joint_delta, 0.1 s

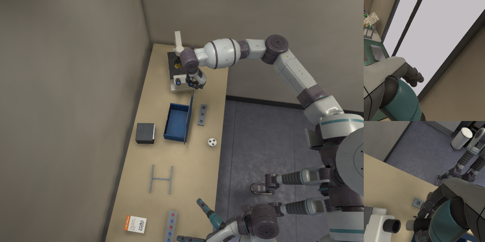R joints 112 68 -87 84 95 -104 -146, 686 -579 284, 41 -14 -90, -86 25 -43, 25, tips 22 35 153, 33 79 154, 9 81 155. L joints 83 35 -29 133 20 -115 120, 690 180 578, 78 -42 -47, -47 -88 1, 119, tips 21 14 152, 30 -130 154, 6 -130 154. Torso joints 494. Base. Camera 709 176 1518, 2 -38 -92, -100 -2 -2

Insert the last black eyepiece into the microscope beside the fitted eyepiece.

R491484500455505496477485t501518495i498490497m500490497 L500500501501501500500500 B500500500
